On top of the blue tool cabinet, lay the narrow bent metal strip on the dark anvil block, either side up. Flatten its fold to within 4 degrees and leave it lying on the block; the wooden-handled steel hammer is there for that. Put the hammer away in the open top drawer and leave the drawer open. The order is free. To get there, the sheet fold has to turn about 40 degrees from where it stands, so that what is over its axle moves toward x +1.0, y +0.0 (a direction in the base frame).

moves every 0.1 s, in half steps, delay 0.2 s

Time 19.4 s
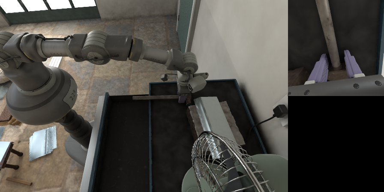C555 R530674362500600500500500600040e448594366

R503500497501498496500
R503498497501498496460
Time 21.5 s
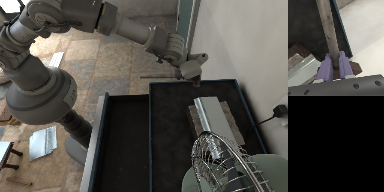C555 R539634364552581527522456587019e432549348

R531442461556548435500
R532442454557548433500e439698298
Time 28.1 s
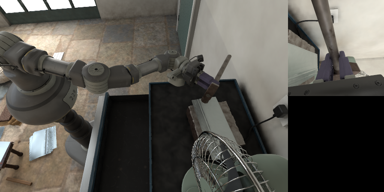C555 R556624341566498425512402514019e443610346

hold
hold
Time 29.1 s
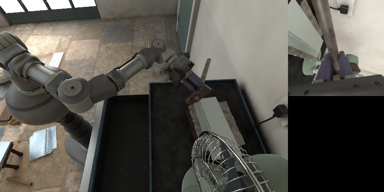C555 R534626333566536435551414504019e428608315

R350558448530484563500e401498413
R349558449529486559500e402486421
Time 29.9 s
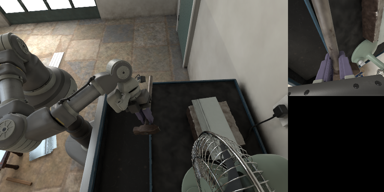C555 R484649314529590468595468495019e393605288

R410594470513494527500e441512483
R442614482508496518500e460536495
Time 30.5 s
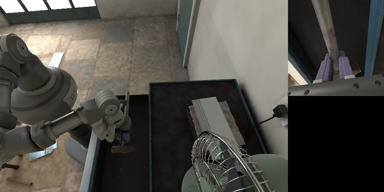C555 R463676307509598480600491499019e380614286

R496584502e515502505
R499544502e516492503
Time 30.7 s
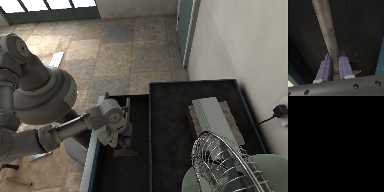C555 R462689306508598480600492499019e381616286

hold
hold
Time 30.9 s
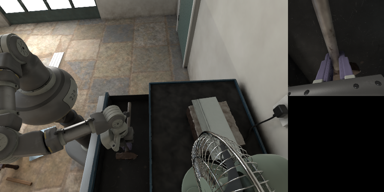C555 R462696306508598480600492499019e383616287

hold
R499496502
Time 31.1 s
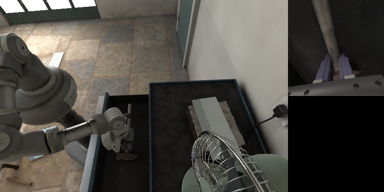C555 R462697306508598480600492499019e383615287

R499500502
R499504502
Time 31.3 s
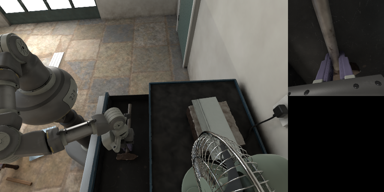C555 R462697306508598480600491499019e383615287

R500506500
R500508500
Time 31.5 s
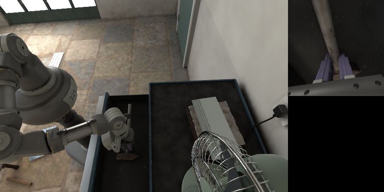C555 R462698307508598480600491499019e383615287

R500508500
R499508502
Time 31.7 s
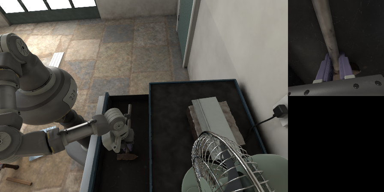C555 R462699306508598480600491499019e383616287

R499508502
R499508502
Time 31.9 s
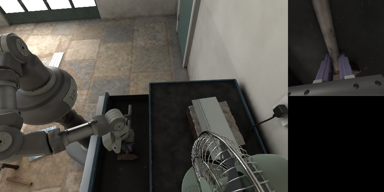C555 R462700306508598480600491499019e383616287

R497508500
R499494502
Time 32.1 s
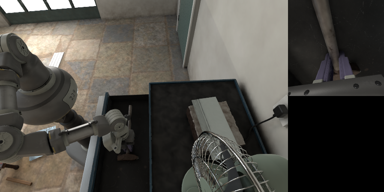C555 R462701306509597479600491499019e383617287

hold
hold
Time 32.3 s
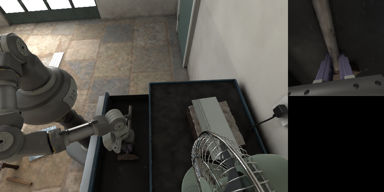C555 R462701306508598480600491499019e384617287

hold
R500494500
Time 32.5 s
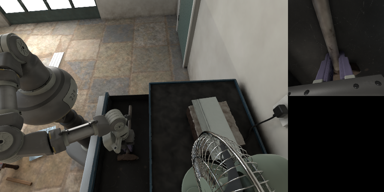C555 R462701307508598480600491499019e384616287

hold
R500498500500500500515
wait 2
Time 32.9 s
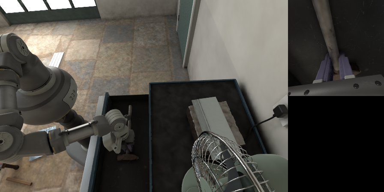C555 R462701306508598480600491499019e384616287

hold
hold
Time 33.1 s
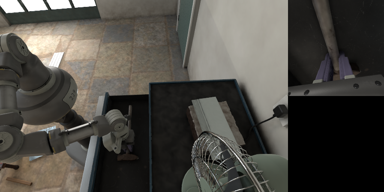C555 R462701306508598480600491499034e384616287

hold
hold
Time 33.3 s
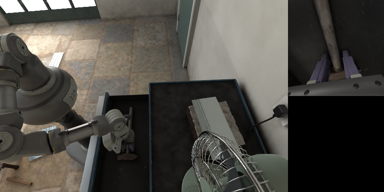C555 R462701306508598480600491499034e384616287

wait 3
R500500500
R500502500
hold
hold
R500476500500500500509
R500448500500500500516e494474492
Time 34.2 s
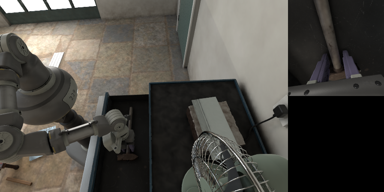C555 R462701306508598480600491499034e384616287

R500418500e492456488
R500400500500500500523e492448488
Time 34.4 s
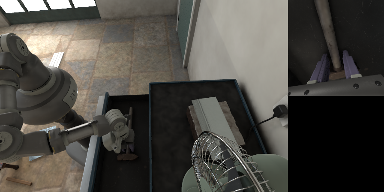C555 R462697307508598480600491499034e383614287

R500390500e496438489
R500384500500500500513e495436490
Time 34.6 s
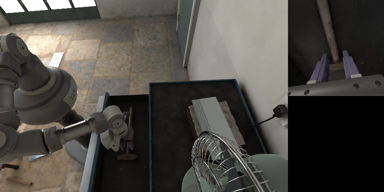C555 R462689307508598480600491499050e383610286

R500382500e494436492
R500380500502500501507e498436496
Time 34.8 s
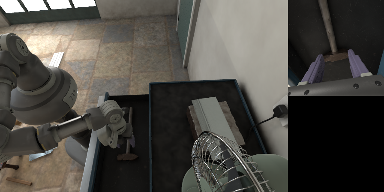C555 R462679307509598480600491499063e382604285

R500380500
R500386500e500438500
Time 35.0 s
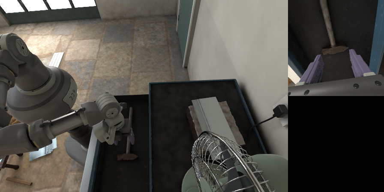C555 R462669307509598480600491499070e381599284

R500420500
hold
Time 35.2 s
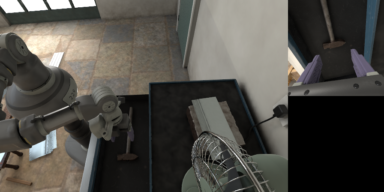C555 R462659307508598480600491499070e381593284

hold
hold
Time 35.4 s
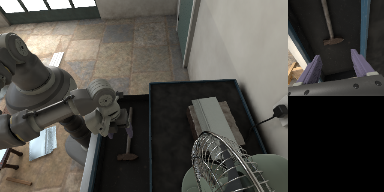C555 R462654307508598481600491499070e381590284

hold
hold
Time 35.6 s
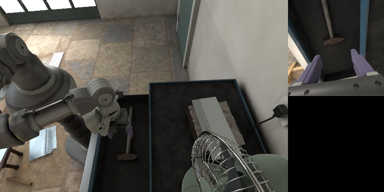C555 R462654306508598481600492499070e381590284

hold
hold
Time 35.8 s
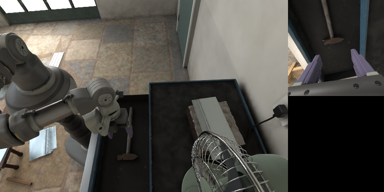C555 R462654307508598481600492498070e381590284

hold
hold
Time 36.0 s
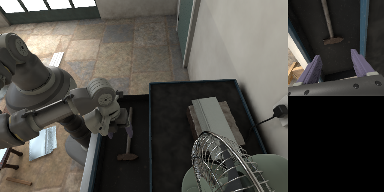C555 R462654307508598481600492498070e381590284

hold
hold
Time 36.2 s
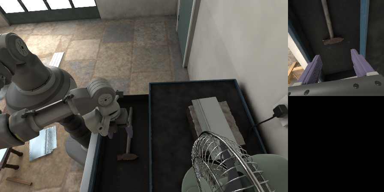C555 R462654307508598481600492498070e381590284

done
